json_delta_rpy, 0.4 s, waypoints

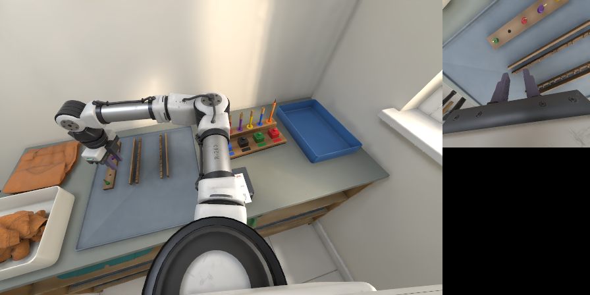R 620 354 942, 1 0 -100, 99 -15 1, 28. Base. Camera 246 -6 1462, 62 -5 -78, -7 -100 0

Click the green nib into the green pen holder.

{"arm": {"position": {"x": -27.1, "y": 68.5, "z": -33.5}, "rotation": {"roll": 0.2, "pitch": 0.0, "yaw": 16.8}}, "base": {"forward": 0.1, "left": 0.0, "turn_left": 0.0}}
